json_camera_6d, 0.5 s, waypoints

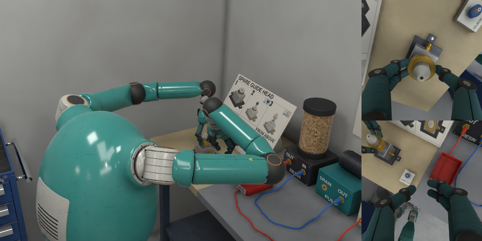R 159 107 1638, 21 64 73, 86 24 -46, 22, tips 0 -20 145, 12 19 146, -12 19 146. L 107 79 1888, 0 89 46, -62 35 -70, 48, tips 0 34 145, 12 -31 147, -12 -32 147. Base. Camera 1868, 1 -89 -45
{"right": {"position": [0.159, 0.107, 1.638], "rotation": [0.472, -0.726, 0.500, 0.855, 0.241, -0.459], "gripper": 0.022, "thumb": [0.000, -0.020, 0.145], "index": [0.012, 0.019, 0.146], "middle": [-0.012, 0.019, 0.146]}, "left": {"position": [0.107, 0.079, 1.888], "rotation": [0.783, 0.286, -0.552, -0.622, 0.355, -0.699], "gripper": 0.048, "thumb": [0.000, 0.034, 0.145], "index": [0.012, -0.031, 0.147], "middle": [-0.012, -0.032, 0.147]}, "base": [0.000, 0.000, 0.000]}

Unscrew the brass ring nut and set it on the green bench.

{"right": {"position": [0.159, 0.106, 1.637], "rotation": [0.472, -0.726, 0.499, 0.855, 0.241, -0.459], "gripper": 0.023, "thumb": [0.000, -0.021, 0.146], "index": [0.012, 0.020, 0.147], "middle": [-0.012, 0.020, 0.147]}, "left": {"position": [0.108, 0.080, 1.888], "rotation": [0.942, -0.152, 0.300, 0.336, 0.431, -0.838], "gripper": 0.033, "thumb": [0.000, 0.023, 0.143], "index": [0.012, -0.025, 0.146], "middle": [-0.012, -0.025, 0.146]}, "base": [0.000, 0.000, 0.000]}
